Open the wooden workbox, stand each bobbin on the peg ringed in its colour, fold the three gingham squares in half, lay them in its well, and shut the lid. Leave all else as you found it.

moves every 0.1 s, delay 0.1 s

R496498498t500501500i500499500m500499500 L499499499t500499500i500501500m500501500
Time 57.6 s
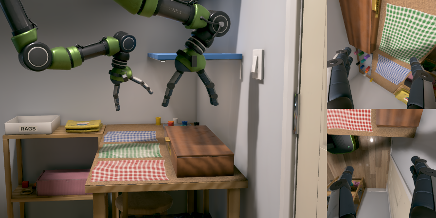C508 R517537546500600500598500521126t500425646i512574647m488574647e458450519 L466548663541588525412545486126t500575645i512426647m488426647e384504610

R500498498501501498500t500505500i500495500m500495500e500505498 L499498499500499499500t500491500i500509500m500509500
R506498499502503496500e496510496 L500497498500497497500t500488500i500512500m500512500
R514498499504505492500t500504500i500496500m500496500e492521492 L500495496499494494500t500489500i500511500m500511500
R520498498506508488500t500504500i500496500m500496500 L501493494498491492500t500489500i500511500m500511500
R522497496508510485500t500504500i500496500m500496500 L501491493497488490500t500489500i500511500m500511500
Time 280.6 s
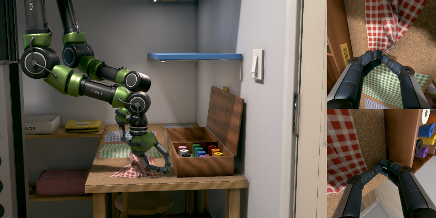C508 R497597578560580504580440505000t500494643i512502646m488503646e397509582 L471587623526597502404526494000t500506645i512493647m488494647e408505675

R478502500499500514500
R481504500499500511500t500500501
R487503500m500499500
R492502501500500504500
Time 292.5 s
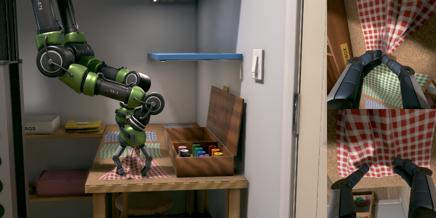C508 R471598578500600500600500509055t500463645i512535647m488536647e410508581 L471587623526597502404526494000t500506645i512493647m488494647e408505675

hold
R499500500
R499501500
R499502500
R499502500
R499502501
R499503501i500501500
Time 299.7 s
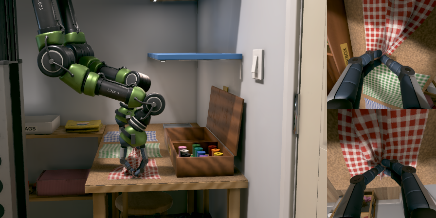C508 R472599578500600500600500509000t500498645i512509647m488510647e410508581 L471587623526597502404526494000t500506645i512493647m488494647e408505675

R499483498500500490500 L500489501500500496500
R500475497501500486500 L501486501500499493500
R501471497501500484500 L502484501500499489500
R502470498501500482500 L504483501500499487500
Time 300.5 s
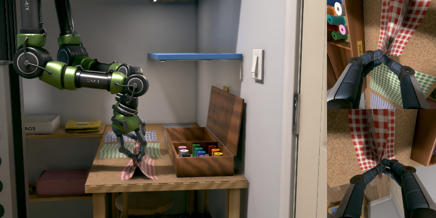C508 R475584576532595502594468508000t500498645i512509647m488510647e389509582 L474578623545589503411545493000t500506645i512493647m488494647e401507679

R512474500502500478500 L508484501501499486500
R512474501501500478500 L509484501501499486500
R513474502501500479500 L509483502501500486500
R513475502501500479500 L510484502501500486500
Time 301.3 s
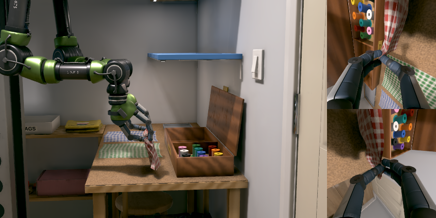C508 R483570577566575505574434507000t500498645i512508647m488510647e374506584 L480569624567574506426567494000t500506645i512493647m488494647e396508683

R501497501 L500498500
hold
R499499501500500499500
hold
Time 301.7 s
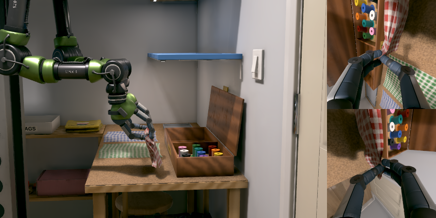C508 R484569577568574505573432507000t500498645i512508647m488510647e374506584 L481569623568573506427568493000t500506645i512493647m488494647e395508683

hold
hold
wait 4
R499504500500500501500 L499504501500500501500
R499508500500500502500 L499508501
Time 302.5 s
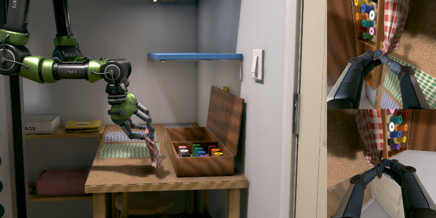C508 R484570577568573505573432507000t500498645i512508647m488510647e373506584 L481569624568573506427568493000t500506645i512493647m488494647e395508683

R500514500500500503500 L498514501500500503500
R500518500500499504500 L498519500500500504500
R499521500500499504500 L497521500500500504500
R496521500500500505500 L495521501500500504500
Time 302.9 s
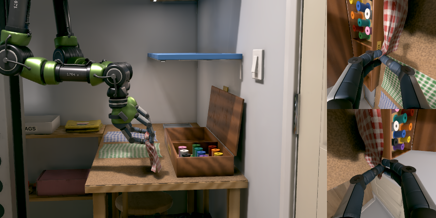C508 R484574577565575506575434507000t500498645i512508647m488510647e375506584 L480573624565575506425566493000t500506645i512493647m488494647e396508682

R491520499500500505500 L491520501500500504500
R487518499500500505500 L487519501500500505500
R483517498500500504500 L483518500499500505500
R480517498500500504500 L481518500499500505500
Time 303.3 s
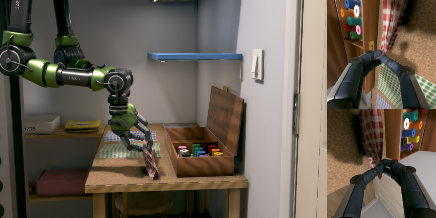C508 R481581576561579506579439507000t500498645i512508647m488510647e377507584 L477581624561579506421562493000t500506645i512493647m488494647e397508681

R480517498499500504500 L480518500499500504500
R481518498499500504500 L480518500500500504500
R482518498499500504500 L481517500500500504500
R482517498500500504500 L482517501500500504500
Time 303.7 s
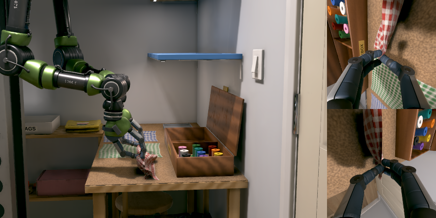C508 R476586576558581505581442507000t500498645i512508647m488510647e375507584 L472586623558581505419558493000t500506645i512493647m488494647e396508682

R482516498500500504500 L481517501500500504500
R481516498500500504500 L481517501500500504500
R481515498499500504500 L480516501500500504500
R480515498499500504500 L480515501499500504500
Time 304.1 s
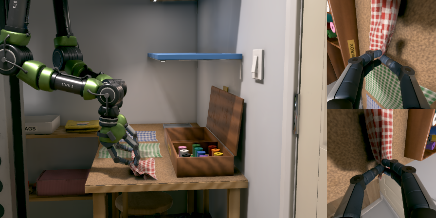C508 R470591575554584505583445507000t500498645i512509647m488510647e374506585 L467591623555584505417555493000t500506645i512493647m488494647e396508682

R483512498 L482513501
R486509498500500502500 L485510501500500503500
R491505499 L490507501
hold
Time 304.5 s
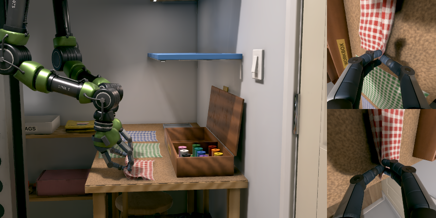C508 R465595574552585505585448508000t500498645i512509647m488510647e372506586 L461595623552585505415552493000t500506645i512493647m488494647e395508683

hold
R499500499
hold
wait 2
R498499500499501501500t500524485m500480490 L497500501500500501500t500474485i500522489
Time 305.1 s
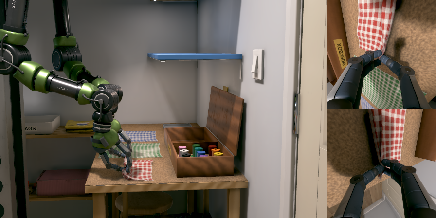C508 R464596574551586505585448508000t500498645i512509647m488510647e372506586 L461596623551586505415551493000t500506645i512493647m488494647e395508683

R495499501499501502500t500513491i500488494m500488494 L495500500499500502500t500485491i500513493m500511494
R494499501499501504500t500494498i500503498m500501498 L493500500499500503500t500503498i500497498m500496498
R493499500499501505500t500481501i500512500m500510500 L492500500499500505500t500515500i500487499m500486500
R493499500499501506500t500480502i500514501m500513501 L492500500500500506500t500518501i500485500m500484501
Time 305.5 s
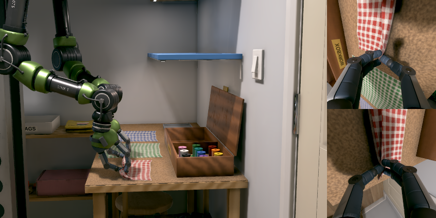C508 R463596574549587504587451507002t500492644i512511645m488511645e372506585 L459596622549587504413549492002t500509644i512490645m488490645e394508683

R492500500499500506500i500511501 L492500500500500506500
R491500500499500507500t500494500i500504500m500505500 L492500500500500506500t500506500i500495500m500495500
R490500500499500507500t500499500m500501500 L491500500499500506500t500501500i500499500m500499500
R489500500500500507500 L490500499499500507500t500499500
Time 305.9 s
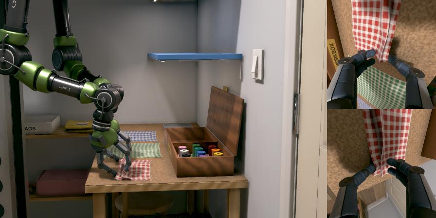C508 R461596574543590503590457508027t500477646i512521646m488521646e373506585 L457596622544590504410544492027t500523645i512479646m488479647e395508682

R488499500500500506500 L489499499499500507500
R487499500500500506500 L487499499499500507500
R486498500499500506500 L486498500500500506500
R487495500499500507500 L486496500500500506500
